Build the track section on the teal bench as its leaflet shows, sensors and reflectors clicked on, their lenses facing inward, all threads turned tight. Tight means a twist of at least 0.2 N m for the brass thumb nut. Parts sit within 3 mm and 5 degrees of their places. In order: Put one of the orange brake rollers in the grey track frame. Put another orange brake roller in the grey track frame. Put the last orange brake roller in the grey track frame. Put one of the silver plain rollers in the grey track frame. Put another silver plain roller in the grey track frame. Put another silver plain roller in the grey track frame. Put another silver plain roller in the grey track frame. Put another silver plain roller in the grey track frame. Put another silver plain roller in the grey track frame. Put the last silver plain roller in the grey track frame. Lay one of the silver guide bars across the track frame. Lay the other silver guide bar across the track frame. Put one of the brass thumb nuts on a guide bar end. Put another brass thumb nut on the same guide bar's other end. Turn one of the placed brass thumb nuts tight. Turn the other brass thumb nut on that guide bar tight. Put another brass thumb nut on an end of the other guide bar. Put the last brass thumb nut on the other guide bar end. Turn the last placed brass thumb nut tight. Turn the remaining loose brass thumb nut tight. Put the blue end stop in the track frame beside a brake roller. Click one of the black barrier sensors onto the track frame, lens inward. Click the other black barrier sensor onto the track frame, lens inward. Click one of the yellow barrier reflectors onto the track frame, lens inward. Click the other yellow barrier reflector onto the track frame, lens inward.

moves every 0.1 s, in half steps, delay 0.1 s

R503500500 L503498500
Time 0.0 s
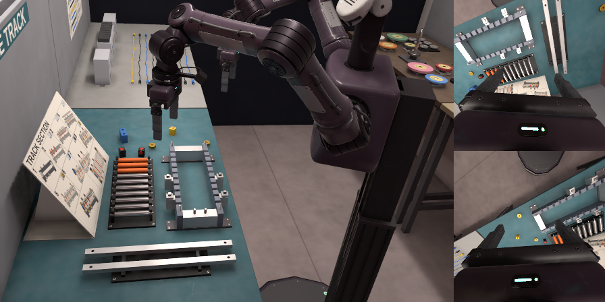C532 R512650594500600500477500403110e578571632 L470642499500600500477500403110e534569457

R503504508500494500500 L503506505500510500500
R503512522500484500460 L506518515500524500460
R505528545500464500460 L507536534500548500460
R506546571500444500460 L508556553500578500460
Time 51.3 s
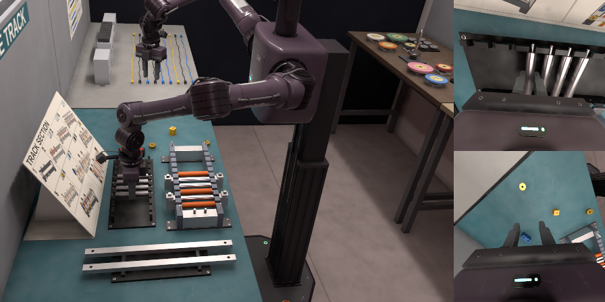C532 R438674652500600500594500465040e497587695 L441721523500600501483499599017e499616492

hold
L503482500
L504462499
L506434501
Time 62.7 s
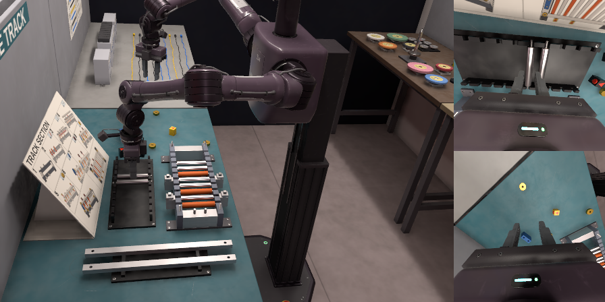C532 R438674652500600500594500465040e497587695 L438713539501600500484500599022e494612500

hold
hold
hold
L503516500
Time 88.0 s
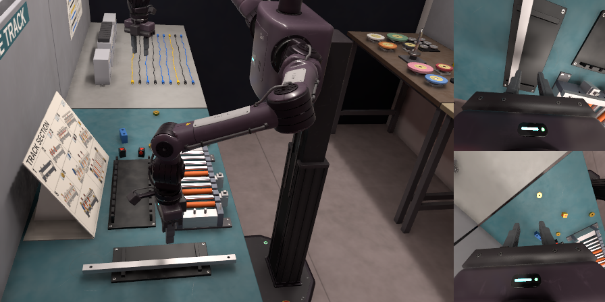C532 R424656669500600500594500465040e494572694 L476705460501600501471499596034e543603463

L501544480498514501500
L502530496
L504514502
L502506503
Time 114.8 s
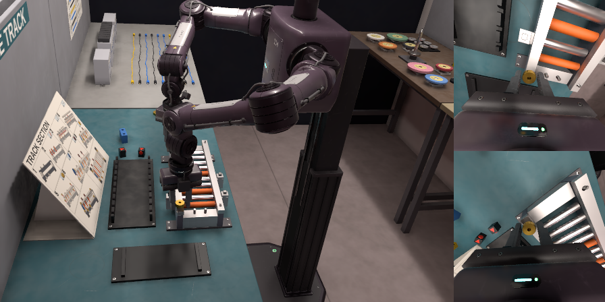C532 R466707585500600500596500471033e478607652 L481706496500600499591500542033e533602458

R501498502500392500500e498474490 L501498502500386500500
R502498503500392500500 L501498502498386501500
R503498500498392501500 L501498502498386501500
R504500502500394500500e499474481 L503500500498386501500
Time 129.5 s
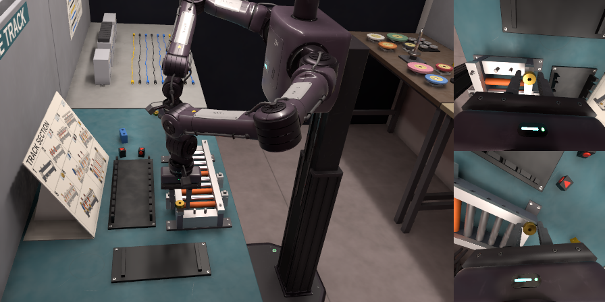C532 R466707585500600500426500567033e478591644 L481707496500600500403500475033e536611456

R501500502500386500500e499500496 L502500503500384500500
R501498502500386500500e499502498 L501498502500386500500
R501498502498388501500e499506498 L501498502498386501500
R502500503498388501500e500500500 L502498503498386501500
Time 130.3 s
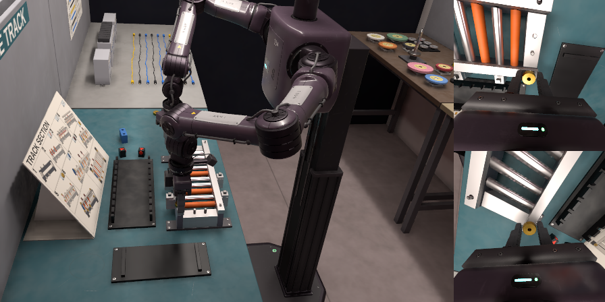C532 R466707585500600500430500429033e478591644 L481707497500600500523500403026e537615456

hold
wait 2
L503498500498500501490
R503500500500500500490
L503498500500500500500
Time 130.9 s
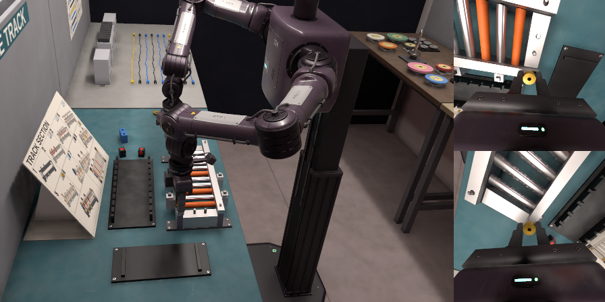C532 R466707585500600500432500426026e478592644 L481707497500600499527499404026e537615456

hold
hold
R503500500500548500500 L503498500500550500500
R503500500500596500500 L503498500500598500500e492490503
R503500500500612500500 L503498500500614500500
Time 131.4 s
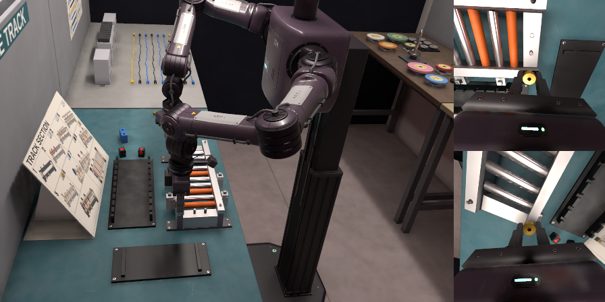C532 R466707585500600500416500445026e478593645 L481707497500600500501500400026e537615456

R503500500500614500500 L501498502500614500500
R503500500500614500500 L501498502500614500500e486486505
R503500500500614500500e500530510 L503498500500614500500
R503500500500614500500 L503498500500616500500
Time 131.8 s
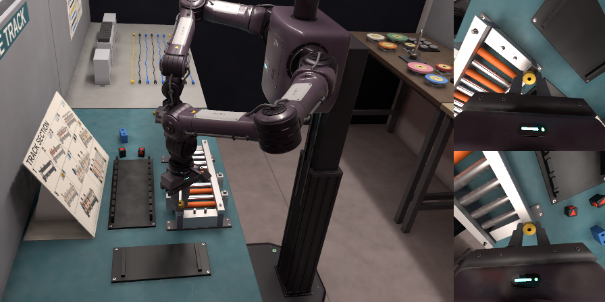C532 R466707585500600500404500528026e477600648 L481707496500600500424500435026e536612456

R501500502500614500500 L503498500500616500500
R501500502500616500500 L503498500500616500500
R501500502500614500500 L503498500499614498500
R501500502500614500500e502522506 L504498502499614498500
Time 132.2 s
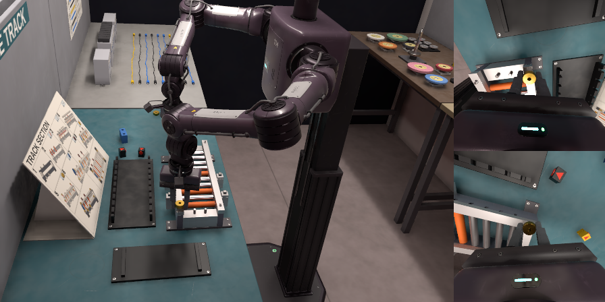C532 R466707585500600500470500595026e478608652 L481707496500600500404500528025e536610456

R501500502500614500500 L504498502500614500500e489488505
R501500502500614500500 L504498502500616500500
R501500502500614500500e499508496 L504498502500616500500
R501500502500612500500 L504498502499614498500
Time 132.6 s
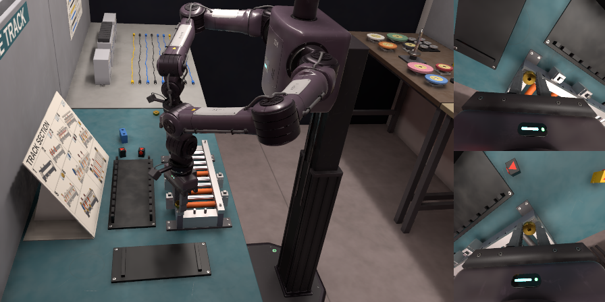C532 R466707585500600500553500585026e478611653 L480707496500600500460500592025e535607457

R501500502500614500500e499502496 L504498502500614497500e489484508
R501500502500614500500e498496494 L504498502500616497500
R501500502500614500500e498500494 L504498499500616500500
R501500502500614500500e498498494 L504498499500614500500
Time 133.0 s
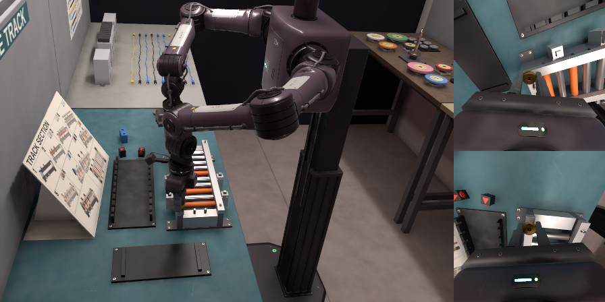C532 R466707585500600500599500514026e478611653 L480707497500600500545500589025e534604457

R501500502500614500500 L504498499499614498500
R501500502500614500500e500500500 L504498499499616498500
R501500502500614500500 L504498499499616498500
R501500502500612500500e501514502 L503498500500614500500e487482509
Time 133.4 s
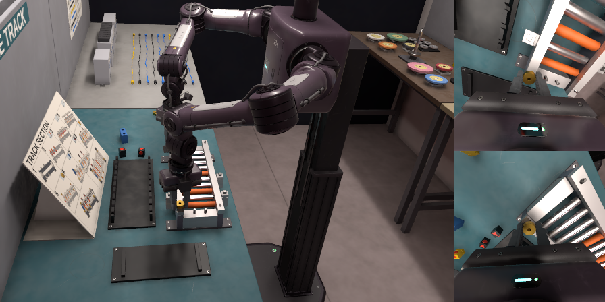C532 R466707585500600500575500433026e478612653 L481707497500600500598500522025e533602458

R501500502500606500510 L503498500499608498510
R501500502500574500508 L503498500499576498508
R503500500500540500500 L503498500500540500500
R503500500500516500500 L503498500500516500500
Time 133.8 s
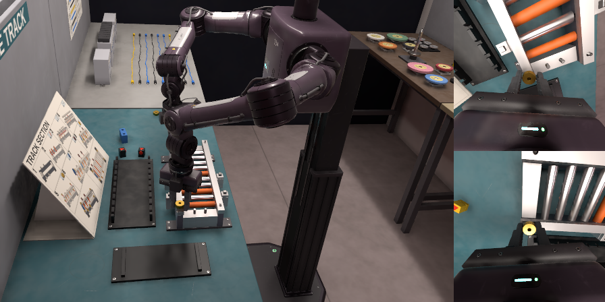C532 R466707585500600500526500403026e479615654 L481707497500600500593500464035e532599459

hold
R501498502
L501498502
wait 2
R504498502500454500500 L502498503500452500500
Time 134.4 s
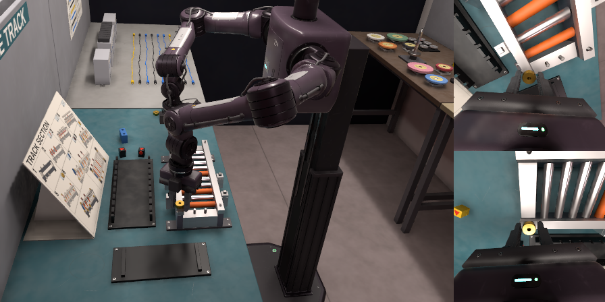C532 R465707585500600500525500403034e479615654 L481707496500600499593500463033e532599459

R504498502500406500500e497478495 L502498503500404500500
R501500502500390500500 L503498500500388500500
R501500502500388500500 L503498500498388501500
R501498502500388500500e496474491 L501498502498388501500e500512497
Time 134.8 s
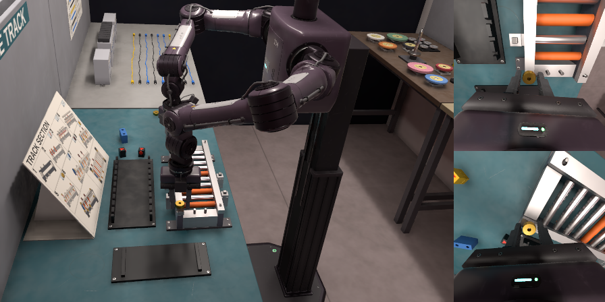C532 R466707585500600500572500431034e478612653 L481707496501600500598499519033e532601458

R502498503498390501500 L501498502498388501500
R502500503500390500500 L501500502500388500500
R504500502500390500500e497474485 L502498503501388502500e501510502
R501498502500388500500 L501498502498386501500
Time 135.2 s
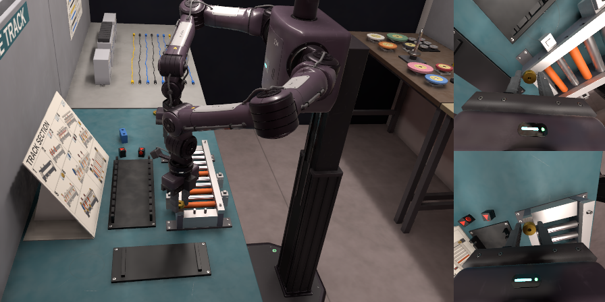C532 R466707585500600500598500520034e478605650 L481707496501600500540500592033e534605457

R501498502500388500500 L501498502498388501500
R501498502500390500500e498472484 L502498503500388500500
R502498503498390501500 L502498503500388500500
R504498502498388501500 L503498500498388501500
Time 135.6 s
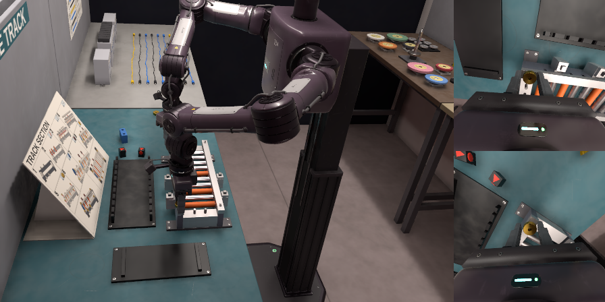C532 R465707585500600500550500587034e477598648 L481707496501600500456500590033e535608457

R504498502500390500500e499472478 L501498502498388501500e497508500
R501498502500390500500 L502498503500386500500
R501500502500388500500 L501500502500388500500
R502500503500388500500e501486487 L503500500498388501500
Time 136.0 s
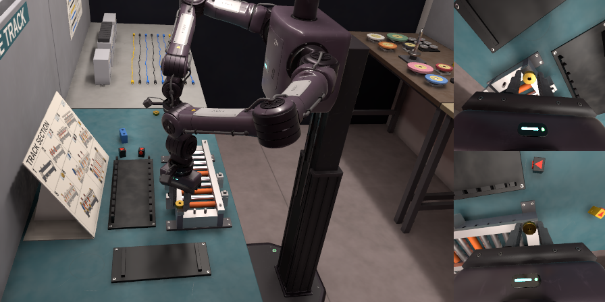C532 R466707585500600500468500595034e478592644 L481707496500600500403500525033e536610456

R502498503498390501500e501496494 L502498503498388501500
R501498502498390501500e500500500 L502496503500388500500
R501498504500390500500e499504498 L502498503500388500500
R502500503500388500500e499500496 L501498502500386500500
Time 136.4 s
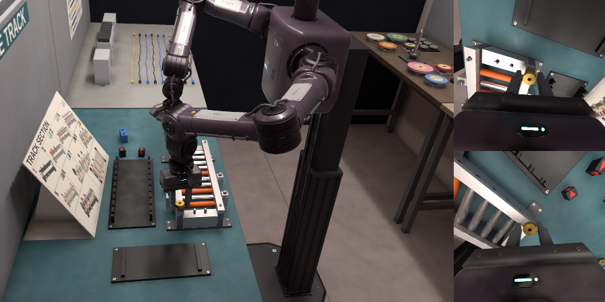C532 R466707585500600500408500538034e478591643 L481707496500600500418500443033e537613456

R503500500500388500500e499504498 L501500502500388500500
R501498502500388500500e499502496 L501498502498388501500
R501498502500390500500e499502498 L504498502498386501500
R501498502498390501500 L502498503500386500500
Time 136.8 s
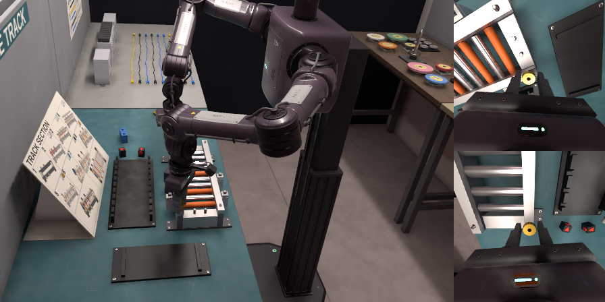C532 R466707585500600500411500455034e478591643 L481707496500600499490499401033e537615456

R502500503500396500485 L502498503500394500485
R502500503500426500500 L501498502500426500500e498504501
R501498502500462500500 L501498502500462500500
R501498502500484500500 L501498502500484500500
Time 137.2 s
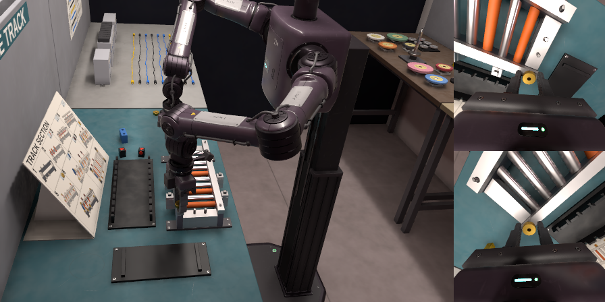C532 R466707585500600500456500410034e478588640 L481707496501600500553499415033e537616456

hold
hold
hold
hold
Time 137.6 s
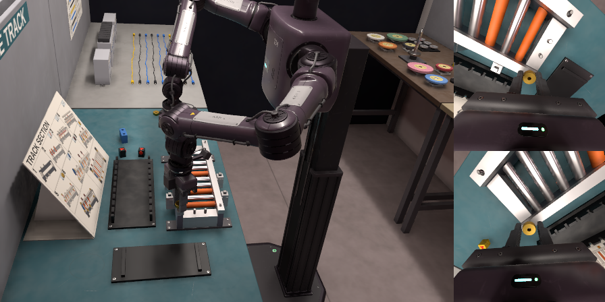C532 R466707585500600500459500409034e478588640 L481707496501600500556499417026e537616456

L503498500498500501490
hold
hold
R503498500500548500500 L504498502500548500500
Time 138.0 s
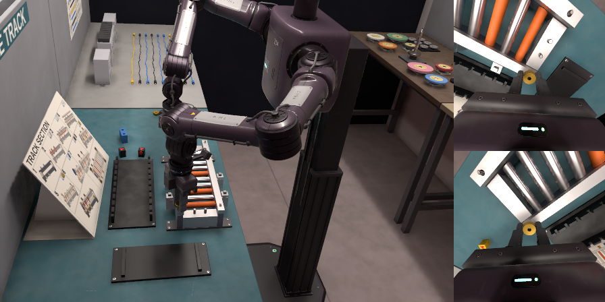C532 R466707585500600500459500409026e478588640 L480707496500600499557499418026e537616456

R503498500500596500490 L504498502500594500500
R503498500498612501500 L504498502500608500500e492490503
R503498500498614501500 L503498500500608500500
R503498500500614500500 L503498500500608500500
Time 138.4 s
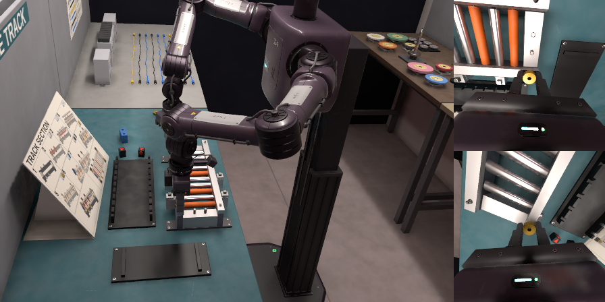C532 R466707585500600500411500455026e477594645 L480707497500600499494499400026e537614456

R503498500500612500500 L503498500499608498500e488488504
R503498500498612501500 L504498499499608498500
R503498500498614501500e500530514 L504498499499608498500
R503498500500614500500 L503498500500608500500
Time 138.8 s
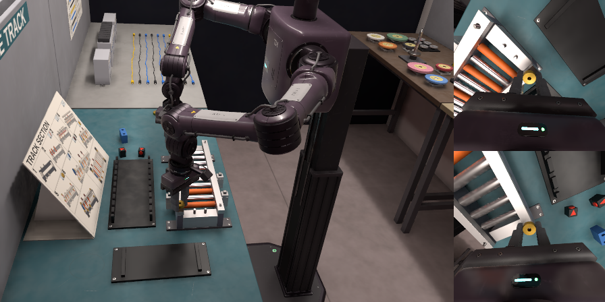C532 R466707585500600500408500538026e477601649 L480707497500600499423500437026e536612456

R501498502500612500500 L503498500502610499500
R501498502500612500500e502524510 L503498500499610498500e491490504
R501498502500614500500 L503498500499608498500
R501498502500614500500 L503498500499608498500e491488504
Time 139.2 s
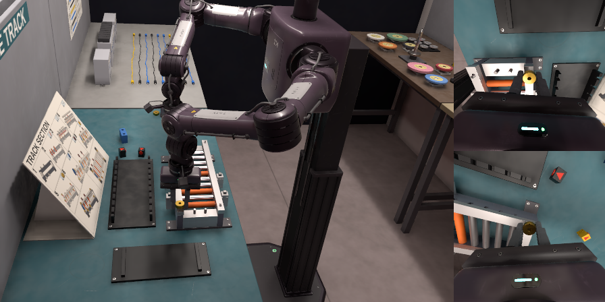C532 R466707585500600500469500595026e478607651 L481707497500600500401500515026e536610456

R501498502500614500500 L503498500500608500500
R501500502500614500500 L503498500500608500500e491486504
R501500502500612500500e501516502 L503498500500608500500
R501500502500612500500e500504500 L503498500500608500500
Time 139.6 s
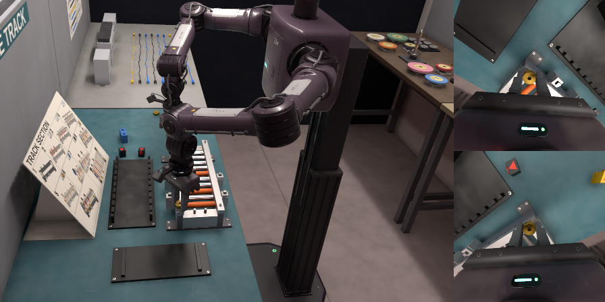C532 R466707585500600500553500585026e478612653 L481707497500600500444500583026e535608457

R501500502500612500500e500504500 L503498500500608500500
R501500502500612500500e498498494 L503498500500608500500
R501500502500614500500e500500500 L503500500499610498500
R501500502500614500500e498496494 L503500500499610498500
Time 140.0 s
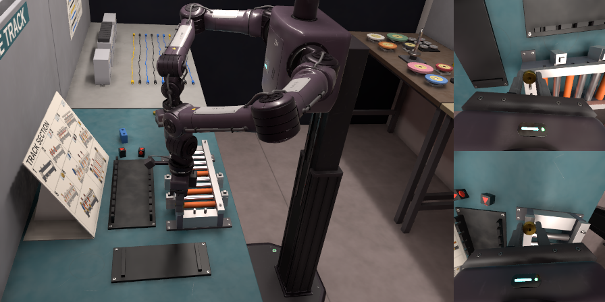C532 R466707585500600500599500516026e478612653 L481707497500600500523500597026e534605457

R501500502500614500500e498498494 L503500500500608500500
R501500502500616500500e499502498 L503500500500610500500e489482505
R501500502500606500500e500500500 L503500500499604498500
R502500503500566500500 L501500502499564498500
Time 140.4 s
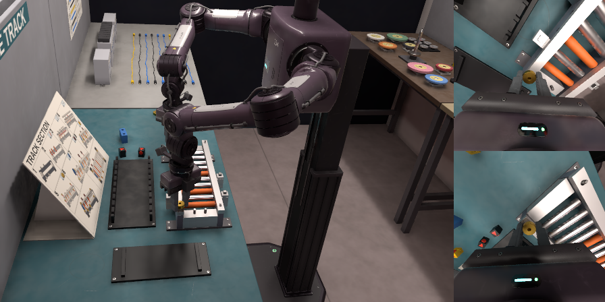C532 R465707585500600500576500436027e478611653 L481707496500600500587500549026e533602458

R505500504500524500500 L502500503500522500500
R504500502
hold
R504500502500506500500
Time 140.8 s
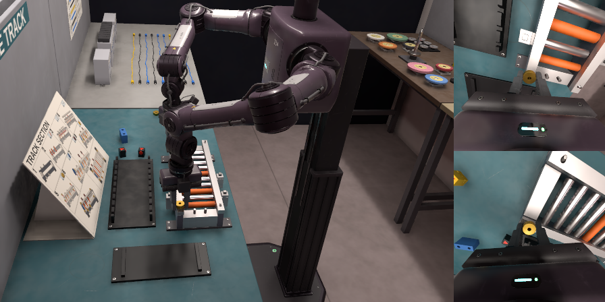C532 R465707585500600500562500422026e478611653 L481707496500600500594500533025e532601458

R504500502500530500500
R504500502500550500500
R501500502500536500500
R500500500
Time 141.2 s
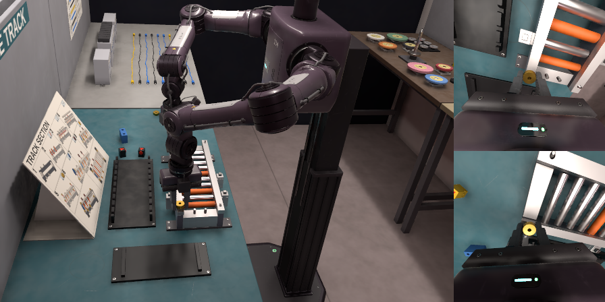C532 R466707586500600500546500411026e478613653 L481707496500600500594500533025e532601458

hold
hold
R500500500500552500500e499504496 L502500503500550500500
R500500500500594500510 L502500503500592500510
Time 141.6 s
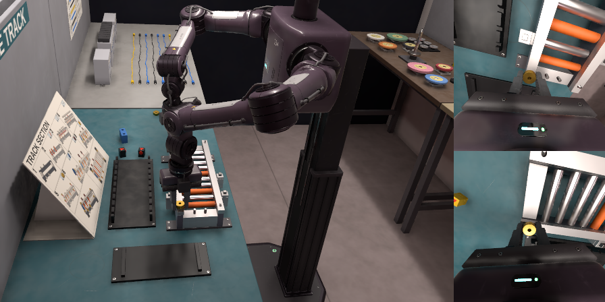C532 R466707586500600500541500409026e479613653 L481707496500600500594500533025e532601458

R501500502498568501507 L504498502500568500506
R503500500498524501500 L503498500500524500500
hold
hold
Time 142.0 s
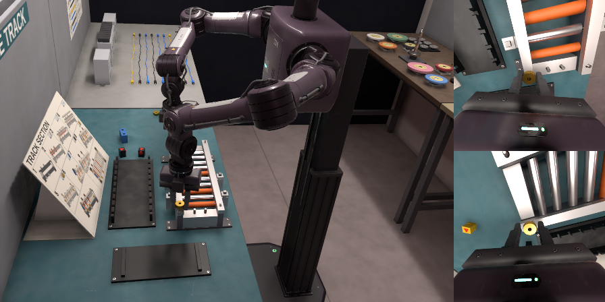C532 R465707586500600500496500400036e479615654 L481707497501600500599499489027e532600459

hold
R502496503 L501496502
R502482503 L502482503
R500466510500496500500e498468504 L503466498500496500500
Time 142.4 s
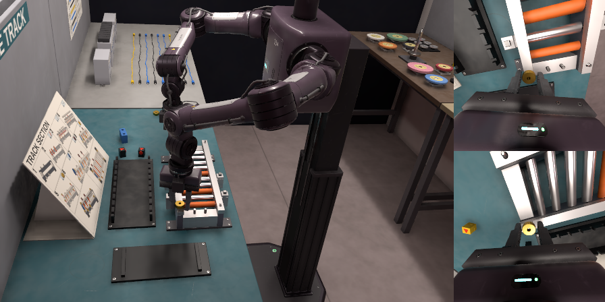C532 R466707585500600500496500400034e479615654 L481707496500600500599500489033e532600458

R490454539500476500500e504450527 L509460471500470500500
R481454570500454500507e516442555 L517464441500440500507
R473482597500436500500e527460569 L526486418500414500500
R469512612500424500500e534480572 L530510403498398501500
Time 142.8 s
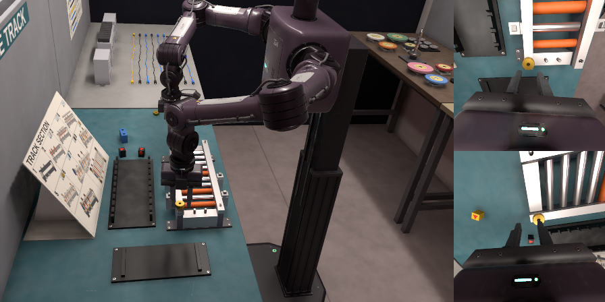C532 R463698593500600500515500401034e481606661 L482700489500600500599500512033e539598455

R466526619500420500500 L528520394498392501500
R463528621500420500500 L528522394500392500500
R465530620500418500500 L530522393500392500500
R466530619500418500500e534492545 L530520393498392501500
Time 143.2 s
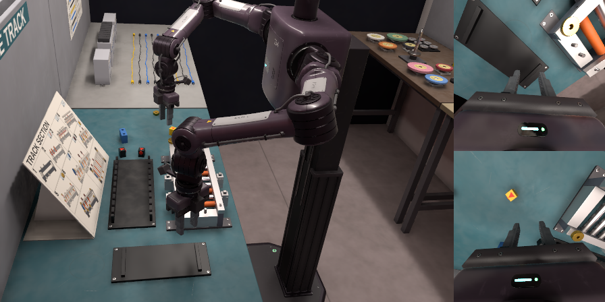C532 R456703619500600500567500426041e489603677 L488703467500600500560500580040e554603450

R466528619501418502500 L531520395498392501500
R465526617501418502500 L531520395498392501500
R465528617501420502500e522514524 L530520393499392498500
R465528617501420502500e518522519 L528520394500392500500e493504500
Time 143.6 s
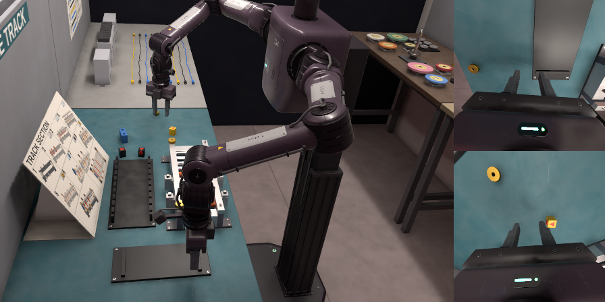C532 R448709645500600500598500479041e497602686 L495708443500600500480500598040e562606448

R470526607500428500500e510520510 L527518396498392501500e484504502
R475522589500440500500e500514500 L528518397497394500500e473512504
R485522559501458502500e495516496 L528518407497404500500e469514505
R494522529501478502500e495518493 L523516422498420501500
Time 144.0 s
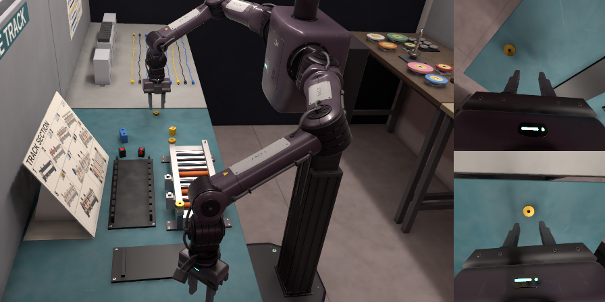C532 R440716669501600500593500536041e500607690 L502714416501600500410501543040e558609449

R500516510501492502500e495512493 L516518447498446501500
R501508502e491508494 L509520474498472501500
Re497504495 L504514492500490500500
L502506499
